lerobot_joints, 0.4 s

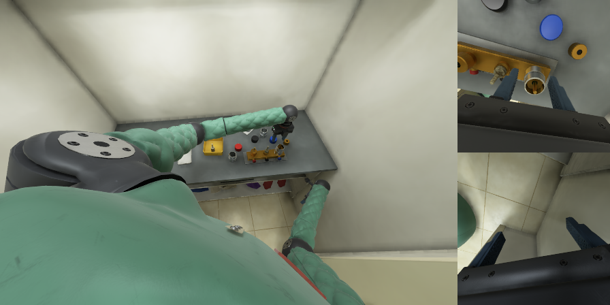R joints 17 -8 14 57 -12 -72 -80, 732 -232 577, 0 0 -100, 95 -30 0, 110. L joints 42 27 -54 87 47 -95 88, 802 124 929, 0 0 -100, 69 -73 1, 54. Torso joints 930. Base. Head 34 55. Camera 125 42 1677, 46 32 -83, 56 -83 0
{"right_j1.pos": 17.2, "right_j2.pos": -8.0, "right_j3.pos": 14.5, "right_j4.pos": 57.0, "right_j5.pos": -12.2, "right_j6.pos": -71.8, "right_j7.pos": -80.4, "right_grip.pos": 100, "left_j1.pos": 42.0, "left_j2.pos": 26.5, "left_j3.pos": -54.3, "left_j4.pos": 87.3, "left_j5.pos": 47.3, "left_j6.pos": -94.5, "left_j7.pos": 88.4, "left_grip.pos": 49, "t1.pos": 929.9, "forward.pos": 0.0, "left.pos": 0.0, "turn_left.pos": 0.0, "pan.pos": 33.9, "tilt.pos": 55.4}

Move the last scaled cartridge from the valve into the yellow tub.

{"right_j1.pos": 17.2, "right_j2.pos": -8.0, "right_j3.pos": 14.5, "right_j4.pos": 56.9, "right_j5.pos": -12.2, "right_j6.pos": -71.8, "right_j7.pos": -80.4, "right_grip.pos": 100, "left_j1.pos": 37.9, "left_j2.pos": 32.7, "left_j3.pos": -53.9, "left_j4.pos": 98.5, "left_j5.pos": 48.6, "left_j6.pos": -96.4, "left_j7.pos": 91.2, "left_grip.pos": 49, "t1.pos": 929.5, "forward.pos": 0.0, "left.pos": 0.1, "turn_left.pos": 0.0, "pan.pos": 33.8, "tilt.pos": 55.4}
